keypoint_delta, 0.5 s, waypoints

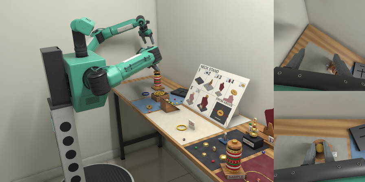R 118 566 1949, 53 75 40, 61 0 -80, 20. L 75 381 2143, 29 91 31, 73 0 -68, 75. Base. Camera 732, -3 36 93, 100 7 0

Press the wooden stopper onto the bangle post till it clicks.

R499512500506500494496500507 L500500500 B500500500
